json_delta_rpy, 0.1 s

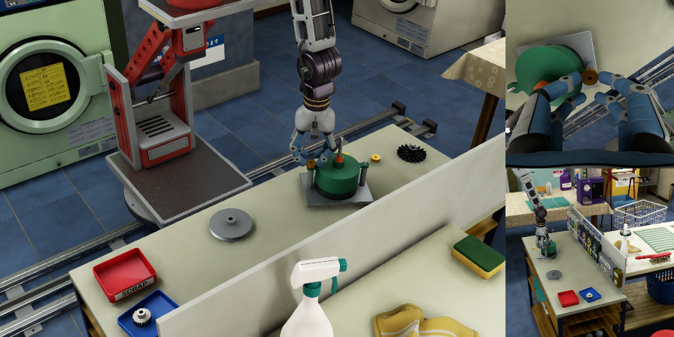R 731 -11 97, 0 0 -100, -65 -76 0, 23, tips 19 -19 146, 18 20 146, -18 15 147, -18 -14 146. Base. Camera 1536 -772 911, -64 46 -61, 58 81 0

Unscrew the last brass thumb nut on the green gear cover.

{"arm": {"rotation": {"roll": 0.0, "pitch": 0.0, "yaw": 1.6}, "grip": 0.03, "thumb": {"thumb_x": 0.0, "thumb_y": 6.8, "thumb_z": -4.2}, "index": {"index_x": 0.0, "index_y": -9.7, "index_z": -6.3}, "middle": {"middle_x": 0.0, "middle_y": -9.6, "middle_z": -7.1}, "ring": {"ring_x": 0.0, "ring_y": 8.6, "ring_z": -6.6}}}
